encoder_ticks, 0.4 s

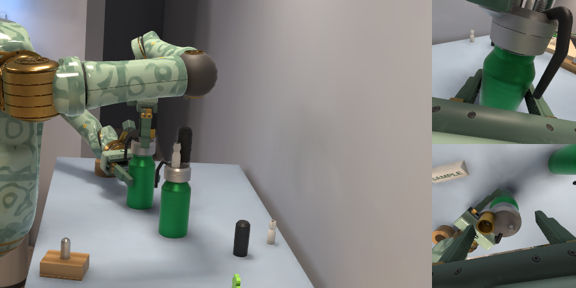R joints 103 16 -91 98 -120 110 75, 441 -18 1035, 0 0 -100, -48 -88 0, 102. L joints 80 35 -111 94 6 33 -141, 441 -25 931, -2 -98 -19, -100 2 0, 65. Torso joints 330. Base. Camera -435 -1422 1457, 60 76 -25, 80 -60 9
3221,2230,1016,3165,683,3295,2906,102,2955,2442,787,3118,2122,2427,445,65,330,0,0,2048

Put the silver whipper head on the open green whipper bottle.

3264,2230,966,3170,745,3232,2310,102,2978,2418,760,3077,2080,2501,449,55,329,0,0,2048
